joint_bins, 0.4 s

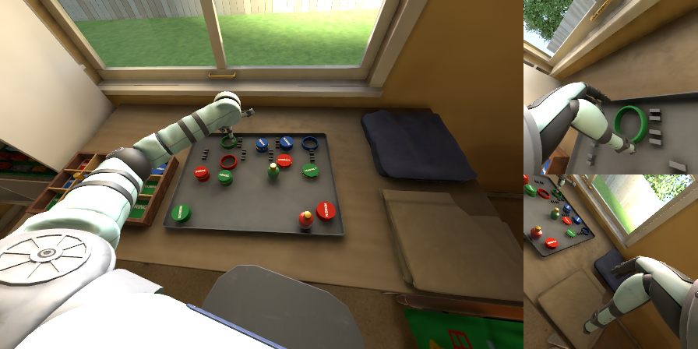R joints 88 147 -61 138 150 -67 9, 298 -364 342, -1 0 -100, 92 39 -1, 81, tips 13 -10 103, 18 89 104, 3 90 105. L joints 53 50 -39 86 65 -117 129, 597 351 56, 0 0 -100, -54 -84 0, 53, tips 12 5 105, 13 -83 105, 5 -37 62. Torso joints 200. Camera 158 25 548, 51 22 -83, 32 -95 -6

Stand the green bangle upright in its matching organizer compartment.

128 128 128 128 128 128 128 255 128 128 128 128 128 128 128 128 128 127 127 127 125 124 134 126 166 128 128 128 128 128 128 128 128 128 128
